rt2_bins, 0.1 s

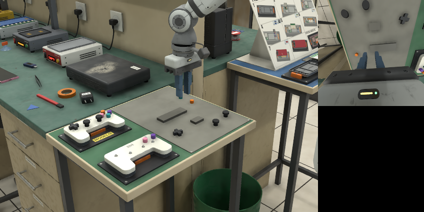R 531 350 67, 0 0 -100, -20 98 0, 23. Camera -395 972 569, 78 -45 -44, -51 -86 -3

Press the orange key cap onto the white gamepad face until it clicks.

0 135 117 121 128 128 128 202
